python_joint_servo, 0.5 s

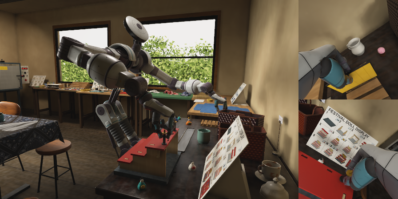R joints 77 97 -76 94 99 -27 -8, 580 -728 209, 5 1 -100, 100 0 5, 2, tips 21 42 153, 24 73 155, 9 55 79. L joints 69 48 -55 96 34 -59 45, 821 280 128, 8 0 -100, -100 1 -8, 1, tips 21 -46 153, 30 -67 155, 6 -68 154. Torso joints 468. Base. Camera 802 -1536 496, -34 93 -15, 94 34 1
right.servo_j([1.343, 1.699, -1.321, 1.639, 1.727, -0.474, -0.133])
right.gripper.move(0.002)
right.move_thumb(0.021, 0.042, 0.153)
right.move_index(0.024, 0.073, 0.155)
right.move_middle(0.009, 0.055, 0.079)
left.servo_j([1.208, 0.842, -0.952, 1.671, 0.590, -1.037, 0.786])
left.gripper.move(0.001)
left.move_thumb(0.021, -0.046, 0.153)
left.move_index(0.030, -0.067, 0.155)
left.move_middle(0.006, -0.068, 0.154)
torso.move(0.468)
base.move(0.000, 0.000, 0.000)

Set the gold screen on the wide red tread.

right.gripper.move(0.012)
right.move_thumb(0.021, 0.035, 0.153)
right.move_index(0.023, 0.081, 0.155)
right.move_middle(0.009, 0.053, 0.086)
left.servo_j([1.284, 0.796, -0.956, 1.801, 0.583, -1.229, 0.862])
left.gripper.move(0.000)
left.move_thumb(0.022, -0.053, 0.151)
left.move_index(0.029, -0.061, 0.152)
left.move_middle(0.006, -0.067, 0.153)
